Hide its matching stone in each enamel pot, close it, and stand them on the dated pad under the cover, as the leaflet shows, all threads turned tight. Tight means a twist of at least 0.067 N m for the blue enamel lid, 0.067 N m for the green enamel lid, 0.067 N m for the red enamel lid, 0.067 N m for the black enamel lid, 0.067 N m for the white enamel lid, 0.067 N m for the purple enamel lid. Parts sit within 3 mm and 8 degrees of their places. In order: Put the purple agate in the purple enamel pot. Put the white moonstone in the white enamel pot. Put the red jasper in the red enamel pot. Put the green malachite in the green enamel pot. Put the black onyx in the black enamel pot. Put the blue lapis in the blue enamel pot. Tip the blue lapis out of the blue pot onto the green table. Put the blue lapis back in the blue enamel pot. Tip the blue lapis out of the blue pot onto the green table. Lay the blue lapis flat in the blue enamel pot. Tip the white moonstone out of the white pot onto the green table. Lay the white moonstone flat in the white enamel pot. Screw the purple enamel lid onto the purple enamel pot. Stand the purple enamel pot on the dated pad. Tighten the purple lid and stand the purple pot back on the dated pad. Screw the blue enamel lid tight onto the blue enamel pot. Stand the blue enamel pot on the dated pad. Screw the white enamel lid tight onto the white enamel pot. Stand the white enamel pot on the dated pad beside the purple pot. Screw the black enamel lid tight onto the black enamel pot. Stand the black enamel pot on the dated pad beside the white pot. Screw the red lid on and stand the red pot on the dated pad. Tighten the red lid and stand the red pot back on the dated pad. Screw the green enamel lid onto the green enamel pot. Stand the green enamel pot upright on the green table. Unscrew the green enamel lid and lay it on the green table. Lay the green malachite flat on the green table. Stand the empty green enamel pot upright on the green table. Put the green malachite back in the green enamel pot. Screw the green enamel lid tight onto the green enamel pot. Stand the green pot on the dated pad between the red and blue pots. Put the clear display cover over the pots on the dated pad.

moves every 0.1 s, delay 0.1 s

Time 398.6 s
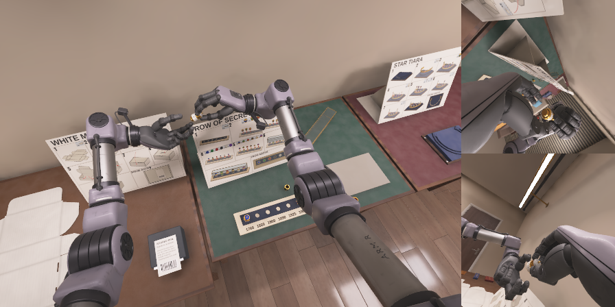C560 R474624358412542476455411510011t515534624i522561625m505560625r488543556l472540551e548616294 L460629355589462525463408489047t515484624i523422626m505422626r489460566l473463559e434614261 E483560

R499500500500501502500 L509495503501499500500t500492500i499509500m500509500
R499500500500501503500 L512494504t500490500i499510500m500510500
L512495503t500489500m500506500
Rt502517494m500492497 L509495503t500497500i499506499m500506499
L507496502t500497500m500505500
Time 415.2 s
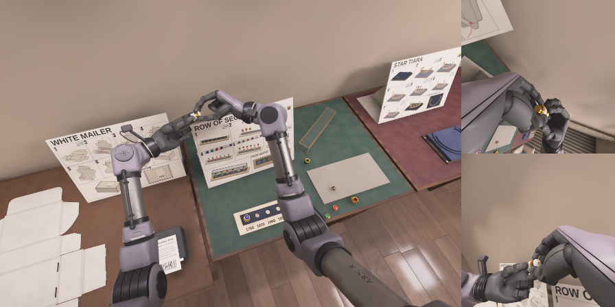C560 R473624358411539475464476590011t515534624i522561625m505560625r488543556l472540551e544636273 L467626357588460528497439421017t515469624i522437625m505437625r488458556l472460551e449634244 E483560

R499499500468516491500t503519493m500490495 L500501500524488506500t501489497i500506498m500506498
R500499501469516491500t503518494 L500500500523488506500m500505499
R500499501469515491500t503517494m500491496 L500500500523489506500
R500500501470514492500i500491497 L500501500522490506500t501488496i499507498m500506498
R499500501472513492500t502516494 L500501500521490506500t501487496r500499499
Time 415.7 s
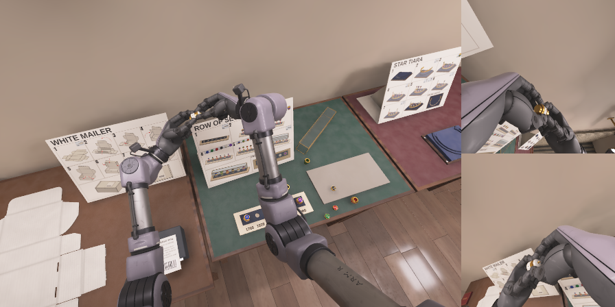C560 R473623358411539478491532594011t515534624i522560625m505560625r488543556l472540551e532634272 L467626356587459528520477405016t516468624i522437625m505438625r488458556l472460551e451638239 E483560

R500499500474512492500i500492497 L500501500520490505500
R500499500476511493500t502516495m500492497 L500501500518491505500
R500500500478510494500 L500501500516492505500
R500500500481509494500t503517494m500491496 L500500500514494504500
R500499501485507495500 L500500500512495503500t499490498i500506499m500504499
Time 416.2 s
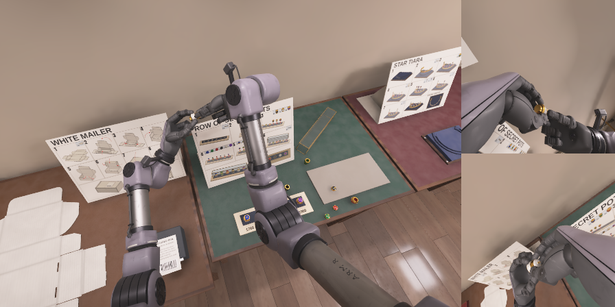C560 R473623359411540479514569571011t514534624i522560625m505561625r488543556l472540551e525626277 L467627356586457528536510407016t517468624i522437625m505438624r488457555l472460551e448637241 E483560

R500499501488505497500 L500500500509496503500t499489497
R500500500493503498500 L500500500505497502500t498489497i499507498
Rt505516495 Lt498491497i500506498
L500500499501500500500t497494498i500505499m500503499
Lt497495498i500504499m500502499
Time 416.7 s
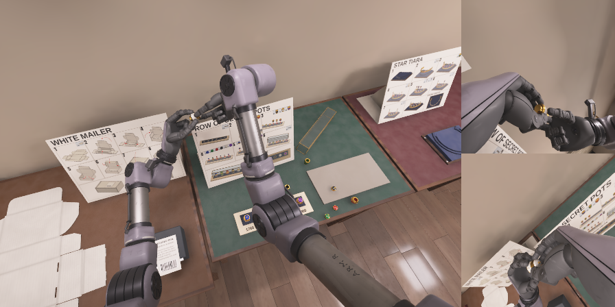C560 R473623359411541479522577560011t513534624i522560625m505561625r488543556l472540551e523621281 L467627356586457528540521411017t517469624i522436625m505438625r488457555l472460551e446635244 E483560

Lt497495499r500501501
Lt498492498i500505499m500504499l500501501
Lt500483494i499509497m500508496r500501502
Lt503473489i499514495m500512494
Lt502482494i499511496m500509496r500499500l500500499
